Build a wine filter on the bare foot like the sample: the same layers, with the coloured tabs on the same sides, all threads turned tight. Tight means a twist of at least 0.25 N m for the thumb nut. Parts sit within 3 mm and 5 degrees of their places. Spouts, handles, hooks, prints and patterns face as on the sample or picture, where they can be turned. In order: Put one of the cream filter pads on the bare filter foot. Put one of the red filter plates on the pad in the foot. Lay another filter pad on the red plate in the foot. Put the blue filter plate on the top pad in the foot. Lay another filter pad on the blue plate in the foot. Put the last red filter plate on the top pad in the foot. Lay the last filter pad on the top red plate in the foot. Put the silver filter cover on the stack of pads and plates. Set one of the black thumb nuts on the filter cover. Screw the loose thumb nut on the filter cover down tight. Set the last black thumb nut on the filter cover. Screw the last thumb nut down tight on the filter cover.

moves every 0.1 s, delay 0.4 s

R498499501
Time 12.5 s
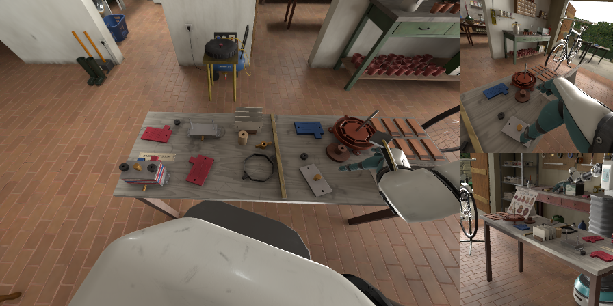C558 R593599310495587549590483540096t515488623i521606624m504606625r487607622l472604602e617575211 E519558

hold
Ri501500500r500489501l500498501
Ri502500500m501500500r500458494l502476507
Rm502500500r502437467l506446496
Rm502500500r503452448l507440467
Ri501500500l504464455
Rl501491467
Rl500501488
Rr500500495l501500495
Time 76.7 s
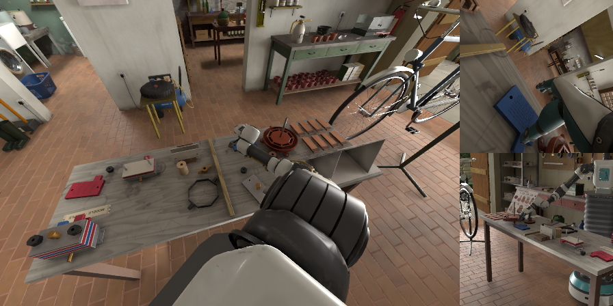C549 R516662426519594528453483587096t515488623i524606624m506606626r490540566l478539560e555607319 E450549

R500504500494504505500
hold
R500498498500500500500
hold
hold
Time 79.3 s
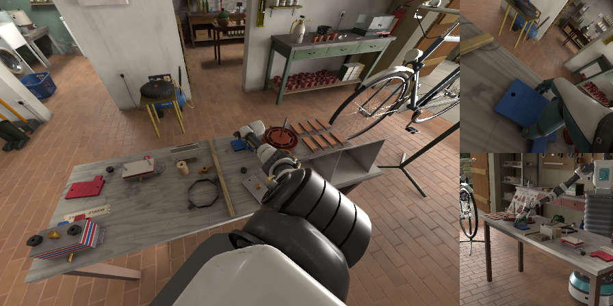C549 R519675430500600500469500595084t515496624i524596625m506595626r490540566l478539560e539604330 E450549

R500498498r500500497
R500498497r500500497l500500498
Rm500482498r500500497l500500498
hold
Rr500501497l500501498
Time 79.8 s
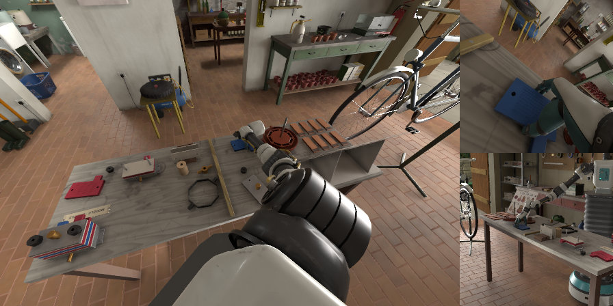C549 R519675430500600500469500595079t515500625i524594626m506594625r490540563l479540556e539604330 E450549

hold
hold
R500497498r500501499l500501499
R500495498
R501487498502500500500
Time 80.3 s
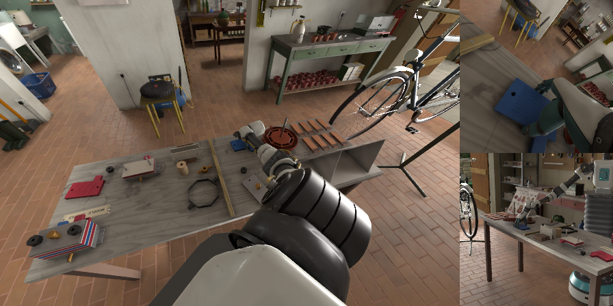C549 R519675429500600500469500595079t515500625i524594625m506594625r490540559l479540554e540604330 E450549

R501477498504501500500r499501499l500501499
R502465497509501501500
R501458494512501501500
R499451495508500501500
R496449497501500501500
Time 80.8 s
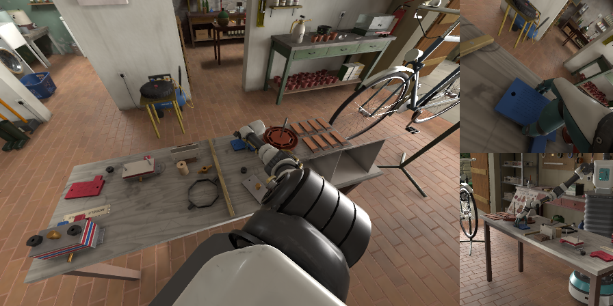C549 R520673429500600501469499595079t515500625i524594625m507594625r490541557l478542552e541604329 E450549

R496452501494499500500
R497460501491499499500
R497469501491499499500
R498477500493500499500
R499486500
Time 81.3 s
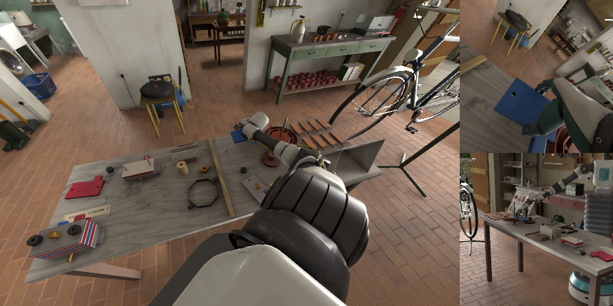C549 R519655429499599512470488595079t515500625i524594625m507594625r490542556l478542551e559597326 E450549

R500493499498500500500
hold
hold
hold
hold
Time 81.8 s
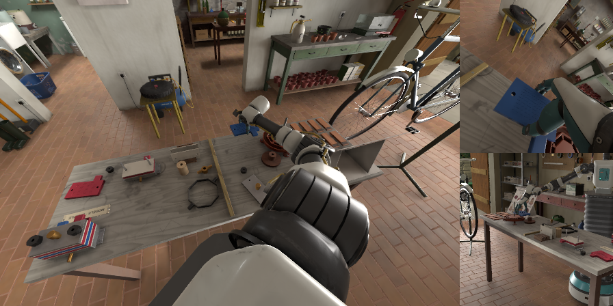C549 R519642429501600500470500595079t515500625i524594625m507594625r490542556l478542551e560589332 E450549

B501500501
B506504510
B515511526
B526520545
B533527558
B538531566
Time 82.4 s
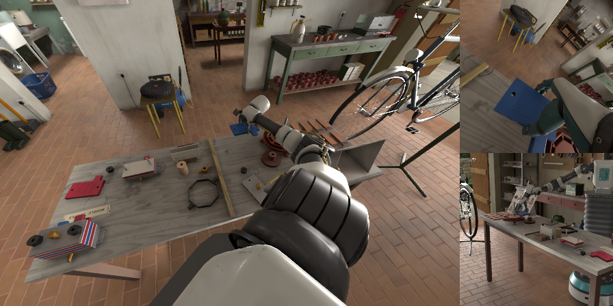C549 R519642429500600500469500595079t515500625i524594625m507594625r490542556l478542551e560589332 E450549

B539531567
B535527560
B528522549
B517514531
B507505514
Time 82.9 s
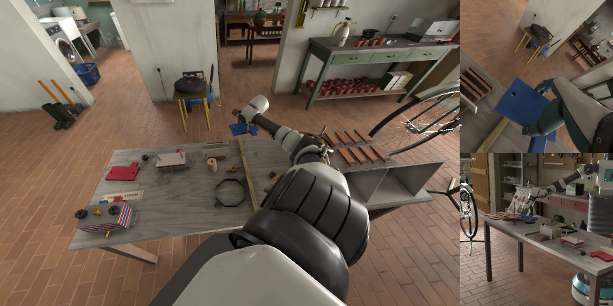C549 R518642429500600500469500595079t515500625i524594625m507594625r490542556l478542551e564589329 E450549

B508502513
R503498498t501534497r500501499 B517505525
B529510541
B538514554
B544516562
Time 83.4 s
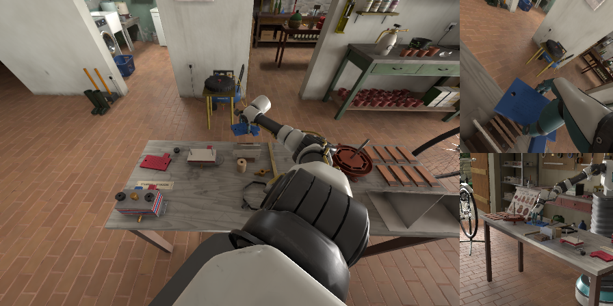C549 R521641429501600500469500595079t515500625i524594625m507594625r490542556l478542551e564588332 E450549

B544516563
B540515559
B533512548
B524509536
B512505519
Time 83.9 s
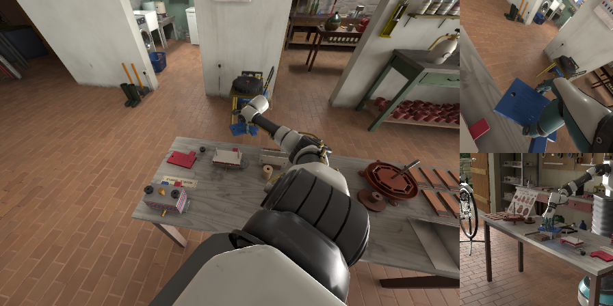C549 R517642429500600500469500595079t515500625i524594625m507594625r490543556l478542551e564590329 E450549

hold
hold
hold
Rt503535498m499482499
hold
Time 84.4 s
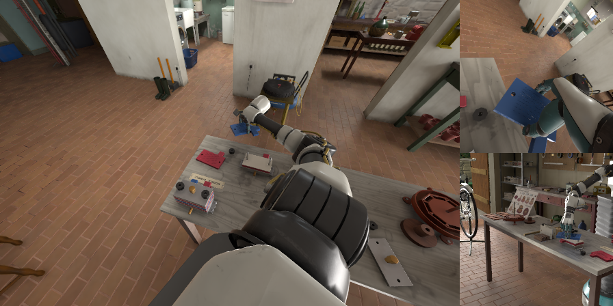C549 R520642428501600500469501595079t515500625i524594625m507594625r490543556l478542551e563588331 E450549

hold
hold
hold
hold
R500497494499495496500
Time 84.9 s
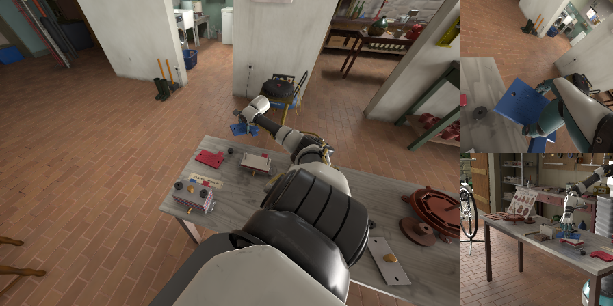C549 R518642429500600500469500595079t516500625i524593625m506594626r490543555l478542551e560589332 E450549

R498496490498490492500
R494495488496483488500
R491494489495479485500
R488493491494476485500t501535498
R486491493493475485500
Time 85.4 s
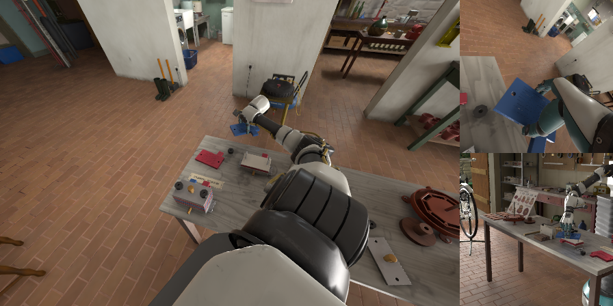C549 R519642428503600499466502594079t516500625i524593625m506594626r490543555l478542551e560589332 E450549

R486490495492474487500
R487489495492473488500
R490489495492472490500
R493488493492471491500
R496489492492471493500
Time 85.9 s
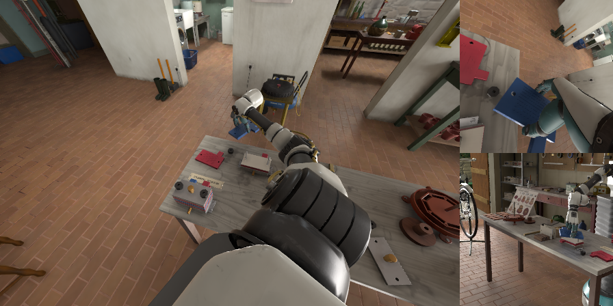C549 R515639424527596496438521576079t516500625i524593625m506593626r490543555l478542551e552592335 E450549

R499490490491471494500
R502491488491471495500t500535498
R503491486491471496500
R506493484491471498500
R507494482491471500500
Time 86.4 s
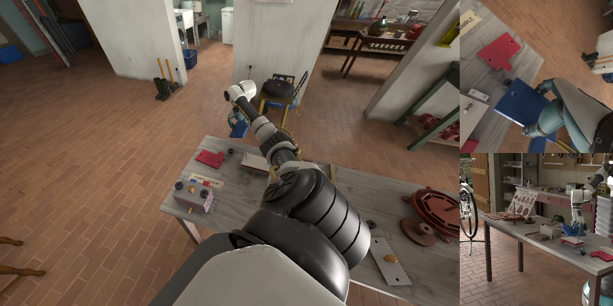C549 R512635422542591499416539538079t516500625i524593625m506593626r490543555l478542551e537591340 E450549

R511495480491471501500
R512496479491471502500
R514498478491471504500
R515499476491471506500
R517501474491472507500
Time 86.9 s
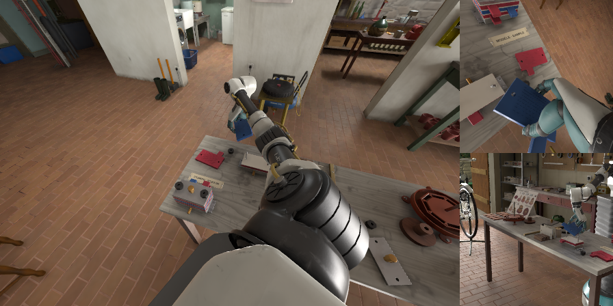C549 R514632416544589507411545489079t514500625i524593625m506594626r490543555l478542551e533588342 E450549

R518502472491473507500
R519504471491473509500
R520506470491473510500
R522508469490474512500
R522510468491475512500
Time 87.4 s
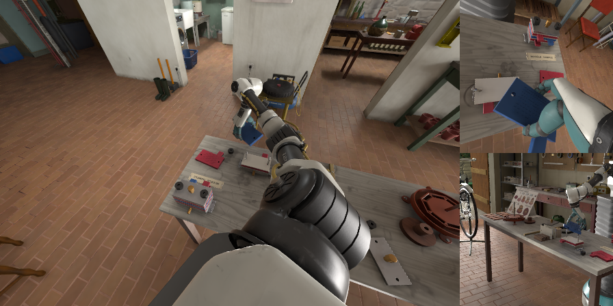C549 R521633406532594513425533443079t514500625i524593625m506594626r490543555l478542551e542587341 E450549

R522512470491477513500
R519514473492481511500
R515514479493486509500
R510513484495491506500
R505507491497495504500
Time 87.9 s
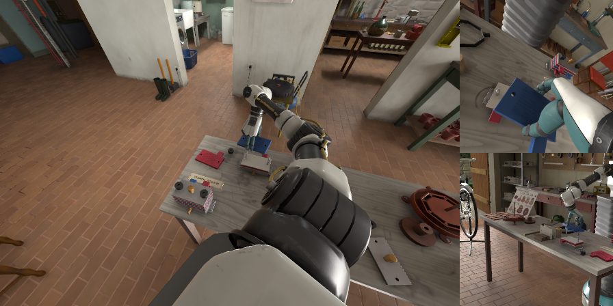C549 R529638392510599508452512413079t514500625i524593625m506594626r490543555l478542551e557582338 E450549

hold
R500499498500500500500
R499498498
hold
hold
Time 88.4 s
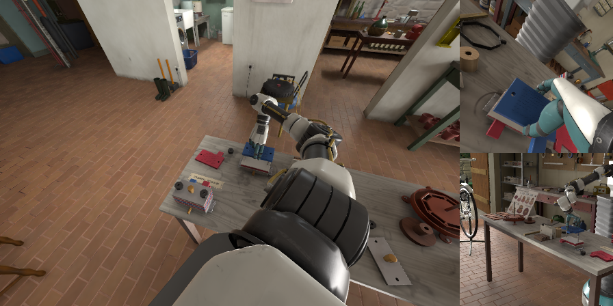C549 R534644385498600500469499405079t514500625i524593625m506594626r490543555l478542551e563580335 E450549

R500499498
R499500498500501499500
R499502497
R499503497t503535498
R500503498501500500500
R500503498
